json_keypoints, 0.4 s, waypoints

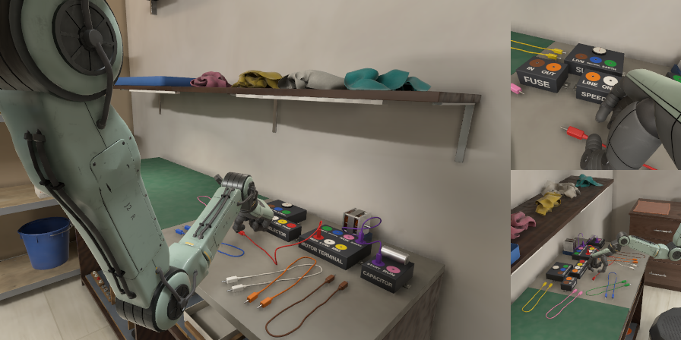R 705 87 32, 19 40 -90, 90 -43 0, 11, tips 22 35 129, 23 77 131, 8 53 89, -13 48 80. Base. Camera -123 -340 468, 87 42 -25, 45 -89 3
{"arm": {"points": [681.9, 39.4, 139.3, 691.2, 93.9, 31.7, 718.9, 80.7, 31.7], "thumb": [22.0, 35.2, 128.8], "index": [23.3, 77.4, 130.5], "middle": [8.1, 52.5, 89.3], "ring": [-13.3, 48.1, 80.0]}, "base": [0.0, 0.0, 0.000]}

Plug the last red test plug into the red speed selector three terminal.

{"arm": {"points": [694.4, 66.5, 107.6, 703.5, 116.8, -2.1, 730.6, 102.9, -2.0], "thumb": [22.0, 35.7, 128.8], "index": [22.7, 77.6, 130.5], "middle": [8.1, 52.1, 88.6], "ring": [-13.3, 48.1, 80.1]}}
